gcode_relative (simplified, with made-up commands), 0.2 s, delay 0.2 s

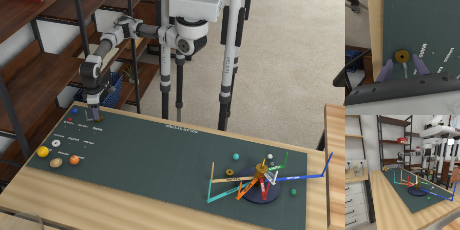R 506 -351 52, 0 0 -100, 92 39 0, 54. Base. Camera 1542 305 1086, -72 -21 -66, -29 96 0

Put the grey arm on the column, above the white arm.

G91 G1 X-0.1 Y0.0 Z-10.6
